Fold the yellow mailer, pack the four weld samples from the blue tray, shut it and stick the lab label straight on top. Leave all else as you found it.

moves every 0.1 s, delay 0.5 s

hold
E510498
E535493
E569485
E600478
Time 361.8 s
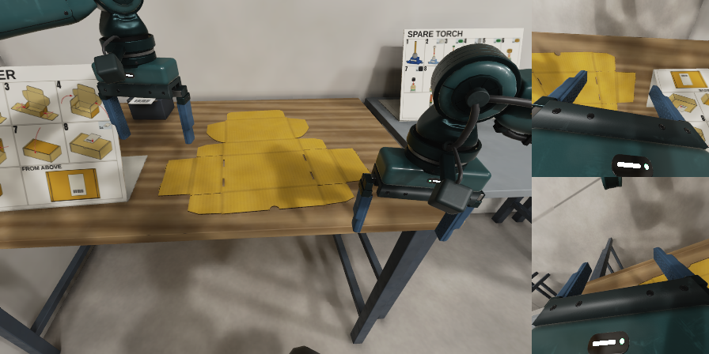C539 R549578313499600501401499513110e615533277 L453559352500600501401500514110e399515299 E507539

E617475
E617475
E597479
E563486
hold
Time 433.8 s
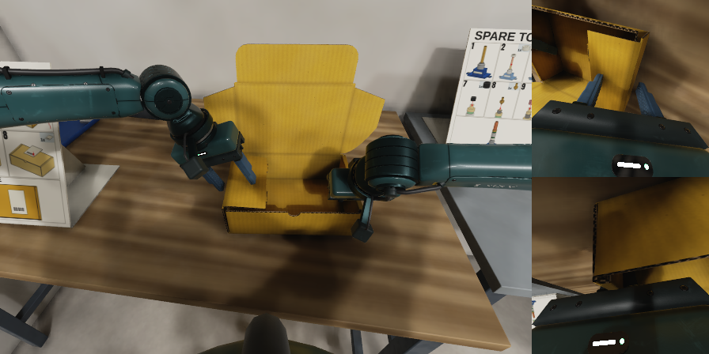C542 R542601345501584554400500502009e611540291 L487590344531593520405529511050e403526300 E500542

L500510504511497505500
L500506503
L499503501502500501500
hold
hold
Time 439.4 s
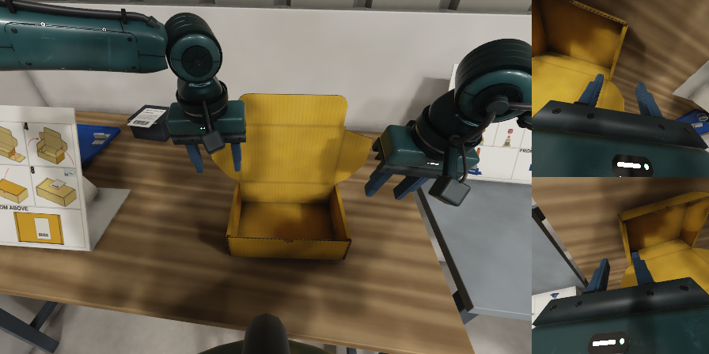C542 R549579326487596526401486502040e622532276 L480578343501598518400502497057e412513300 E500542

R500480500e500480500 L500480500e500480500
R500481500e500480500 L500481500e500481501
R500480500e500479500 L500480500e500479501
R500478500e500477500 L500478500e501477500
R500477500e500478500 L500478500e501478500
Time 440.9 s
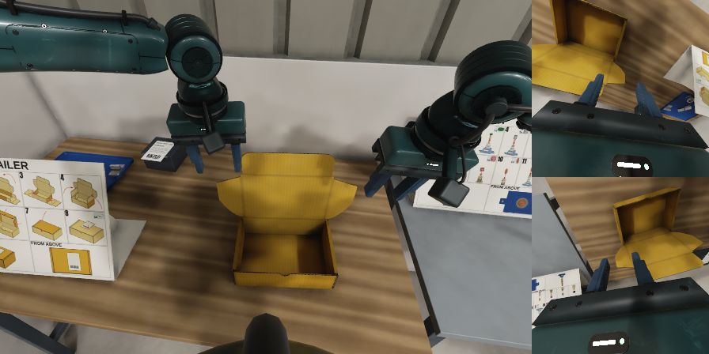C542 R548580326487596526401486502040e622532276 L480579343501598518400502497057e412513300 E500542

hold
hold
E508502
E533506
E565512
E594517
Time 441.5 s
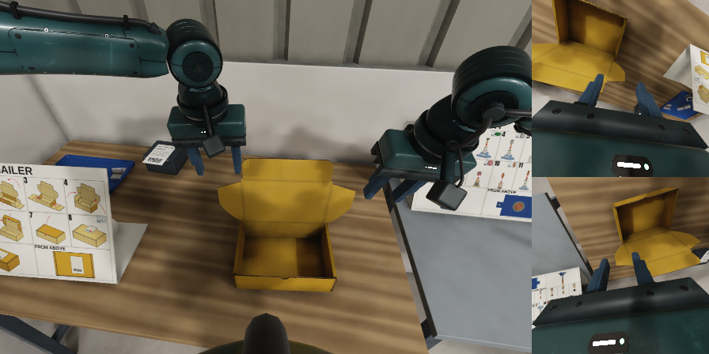C542 R548580326487596526401486502040e622532276 L480579343501598518400502497057e412513300 E500542

E605520
E595518
E565512
hold
hold
hold
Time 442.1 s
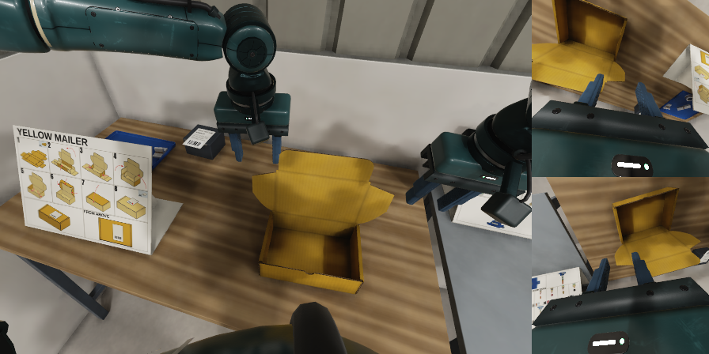C545 R573579310495596529405486528040e630531242 L511578345506598517403502524057e434512321 E516545

hold
hold
hold
hold
B500501499
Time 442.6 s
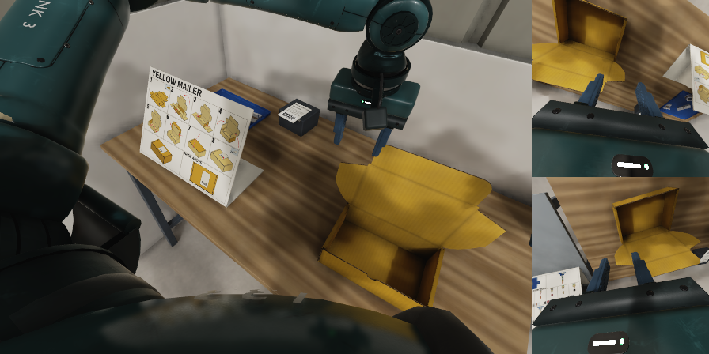C548 R593578287503596529417486554040e629530206 L543577338510598514413502550057e463511337 E532548

B499504497
B499507495
B498511492
B498514490
B498517488
B497519486
L500500500 B497522483
B496525481
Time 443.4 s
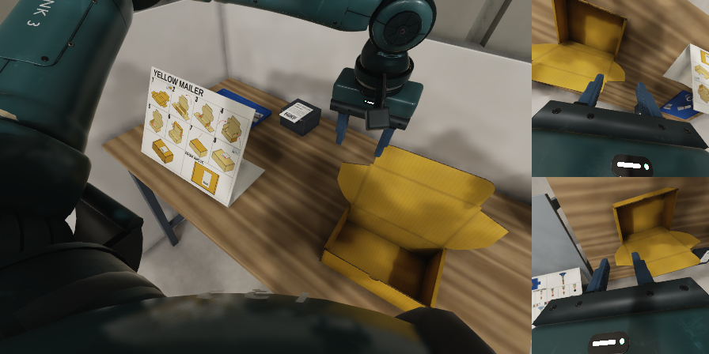C548 R593578287503596529417486554040e628530206 L543577338510598514414502550057e463511337 E532548

B496528479
B496530477
B496532476
B495534475
B495535473
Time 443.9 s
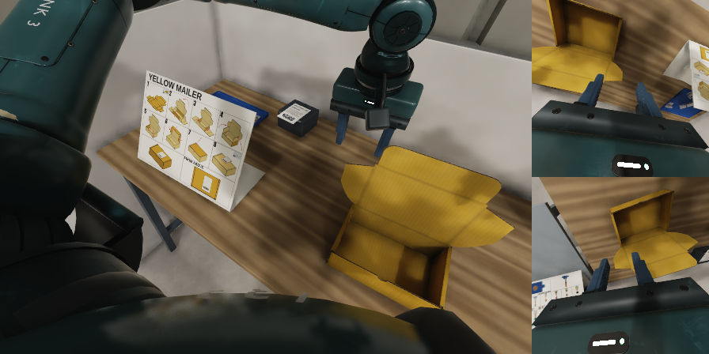C548 R593578287503596529417486554040e627530205 L543577338510598514414502550057e462511338 E532548

B495537472
B495539471
B495540470
B495540470
B494540470
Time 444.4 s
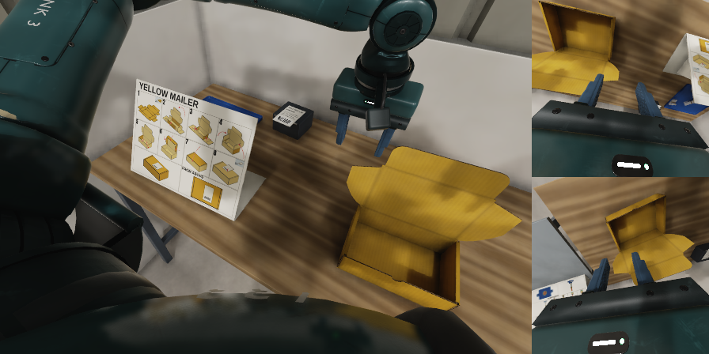C548 R593578287503596529417486554040e626530205 L543577338510598514414502550057e462511338 E532548

B494540470
B495541469
B495541469
B495539470
B495538471
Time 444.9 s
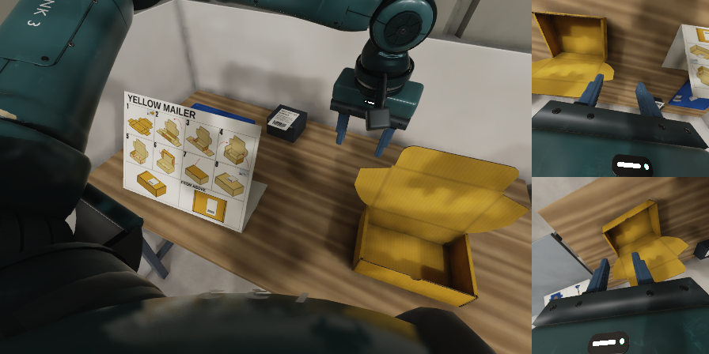C548 R593578287503596529417486554040e626530205 L543577338510598514414502550057e462511338 E532548

B495538472
B495536473
B495534475
B495532476
B496531477
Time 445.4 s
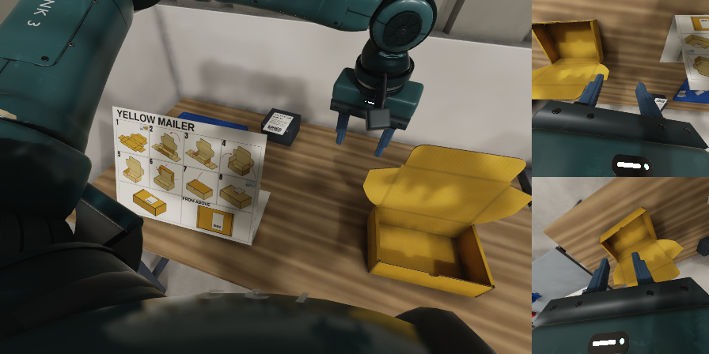C548 R593578287503596529417486554040e627530205 L543577338510598514414502550057e462511338 E532548

B496528479
B496525481
B497523483
B497520485
B497517487
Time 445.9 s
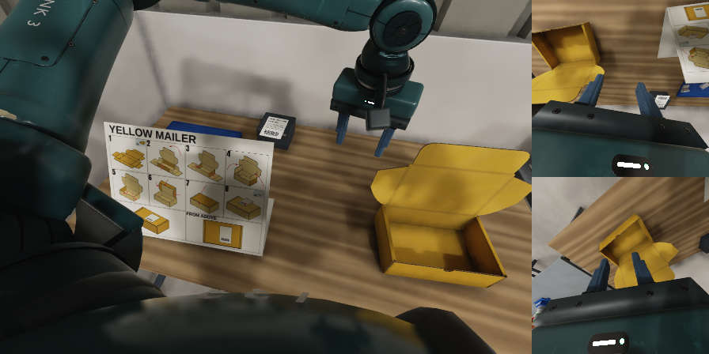C548 R593578287503596529417486554040e629530206 L543577338510598514414502550057e463511337 E532548

B498514489
B499511492
B499508494
hold
B499501499
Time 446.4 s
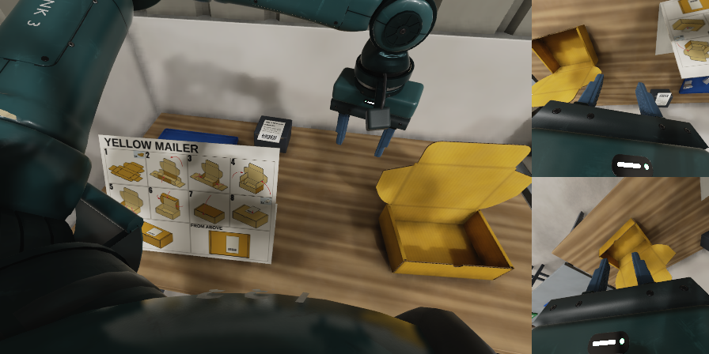C548 R593578287503596529417486554040e628530205 L543577338510598514414502550057e463511337 E532548

B500501499
B500502499
B500503498
B499504497
B499504496
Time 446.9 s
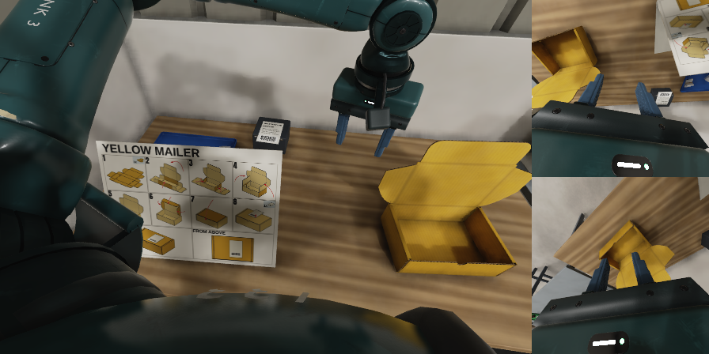C548 R593578287503596529417486554040e629530206 L543577338510598514414502550057e463511337 E532548

B499505496
B499506496
B499507495
B499508494
B499508494
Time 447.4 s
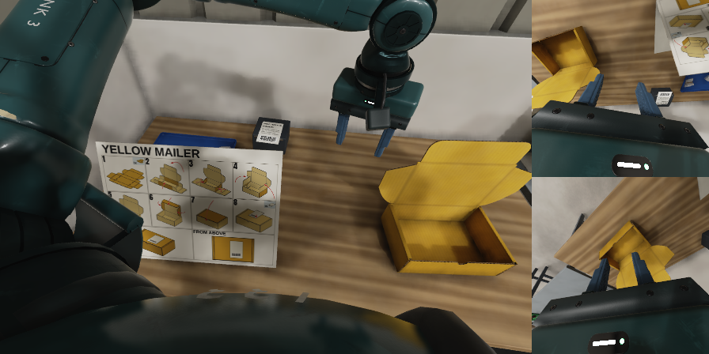C548 R593578287503596529417486554040e628530206 L543577338510598514414502550057e463511337 E532548

B499509494
B498509493
B498510492
B498510492
B499511492
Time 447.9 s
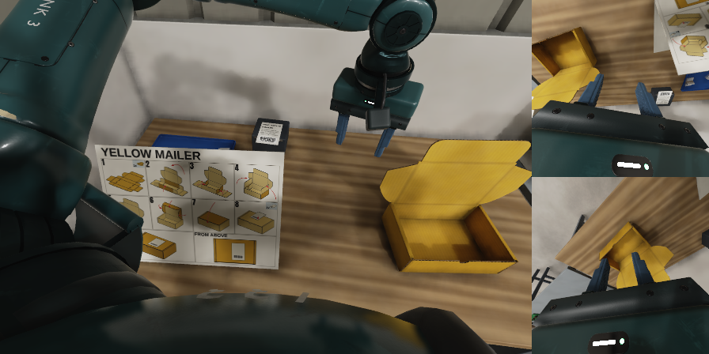C548 R593578287503596529417486554040e628530206 L543577338510598514414502550057e463511337 E532548

B499511492
B498511492
B498511492
B498511492
B499511492
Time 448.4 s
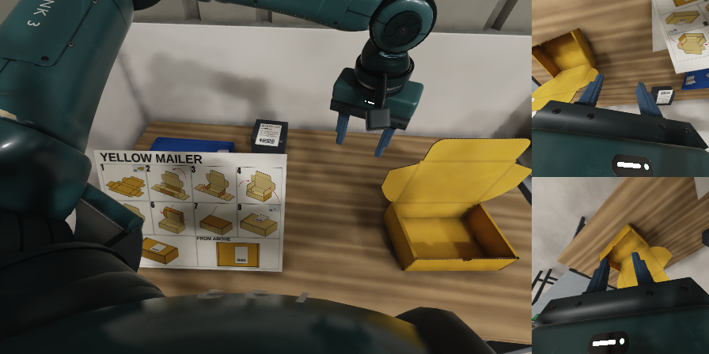C548 R593578287503596529417486554040e629530206 L543577338510598514414502550057e463511337 E532548

B499510492
B498510492
B498510492
B498510493
B499509493
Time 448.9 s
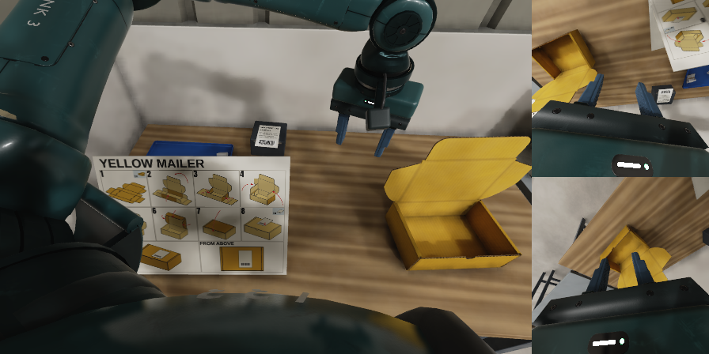C548 R593578287503596529417486554040e628530206 L543577338510598514414502550057e463511337 E532548

B499508494
B499508494
B499507495
B499506495
B499505496
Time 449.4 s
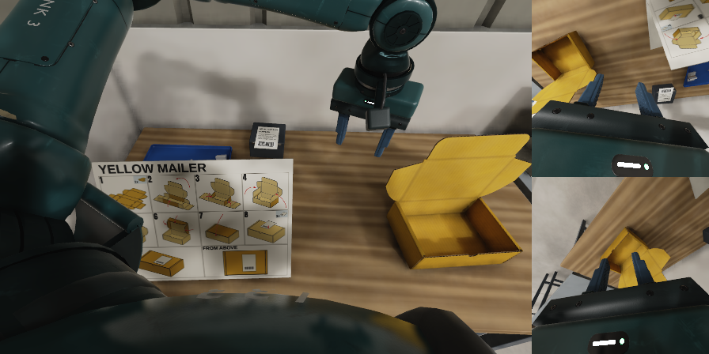C548 R593578287503596529417486554040e628530206 L543577338510598514414502550057e463511337 E532548

B499505497
B499504497
hold
B500502498
hold
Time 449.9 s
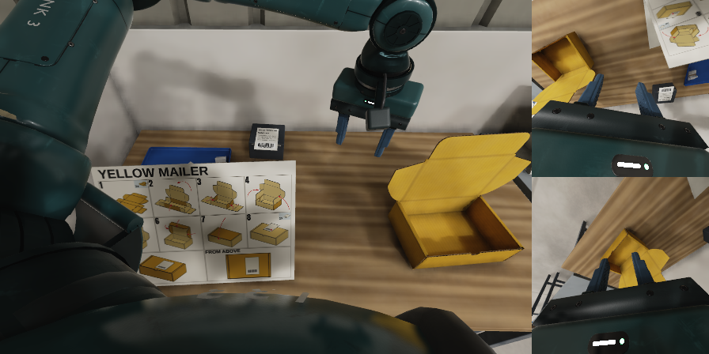C548 R593578287503596529417486554040e629530206 L543577338510598514414502550057e463511337 E532548

hold
hold
hold
hold
hold
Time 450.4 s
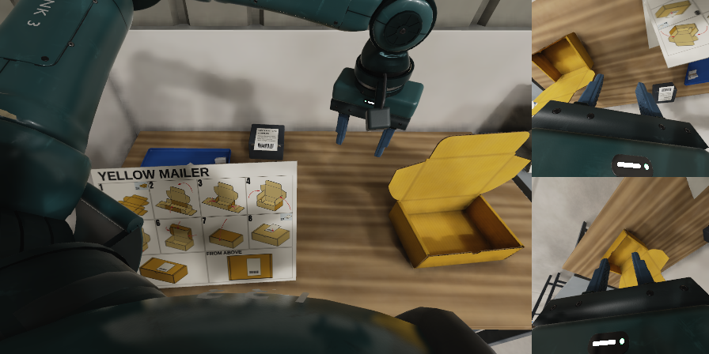C548 R593578287503596529417486554040e628530206 L543577338510598514414502550057e463511337 E532548

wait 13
L487504514500501500500
L474509529
L467512536500501500500
L468512536501502500500e470508502
L469511535
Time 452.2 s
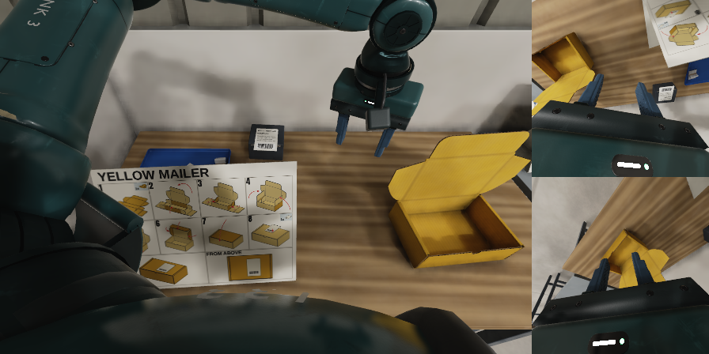C548 R593578287503596529417486554040e629530206 L543577338510598514414502550057e463511337 E532548

L470510535501501500500
L469511535501501500500
L468512535501502500500
L467513533
L467515530500502500500e479509497
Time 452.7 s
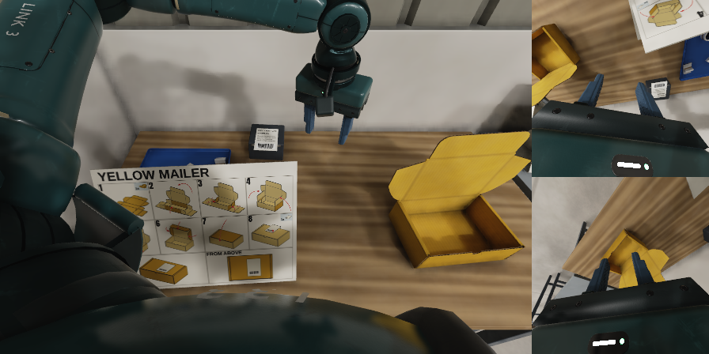C548 R593578287503596529417486554040e628530206 L528582355511598515415501553057e447516339 E532548

L466519527
L466520525501501500500
L465522524501501500500
L465523524501501500500
L465523523501501499500
